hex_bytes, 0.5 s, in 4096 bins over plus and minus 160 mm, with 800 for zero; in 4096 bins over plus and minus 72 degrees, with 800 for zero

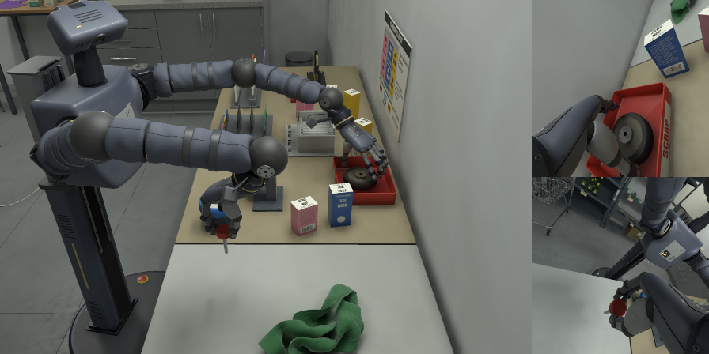R -110 617 744, 0 100 0, -87 0 49, 26, tips 15 25 125, 24 65 126, 6 66 125, -10 43 56, -22 42 51. L 252 748 1161, 15 99 -5, -61 13 78, 96, tips 15 16 120, 21 -107 124, 3 -111 123, -13 -111 119, -28 -109 99. Base. Camera 801, -2 55 84, 100 3 0

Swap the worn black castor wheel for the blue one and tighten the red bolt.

800800800800800800E39800800800800800800800800800800800800800800800AAB84940C7AA7DF62900080081F7ED7FF7C67E28067E07ED8007E17ED7FF7E67ED800800800
